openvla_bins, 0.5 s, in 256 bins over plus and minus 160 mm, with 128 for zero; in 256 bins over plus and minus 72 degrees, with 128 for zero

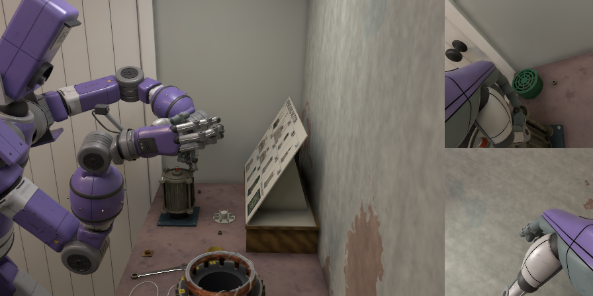R -48 -59 896, 79 -37 49, 58 19 -79, 96, tips 15 -12 123, 21 106 124, 4 106 125, -13 107 122. L -107 73 1480, 1 94 35, 42 32 -85, 4, tips 18 -32 106, 18 -58 108, 6 -44 74, -10 -40 66. Base. Camera 747, 0 -94 -35

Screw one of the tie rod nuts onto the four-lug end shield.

128 128 128 128 128 128 255 128 128 128 128 128 128 128 128 128 128 128 128 129 128 130 128 183 149 0 129 121 126 129 130 125 128 128 125 128 128 126 128 128 128
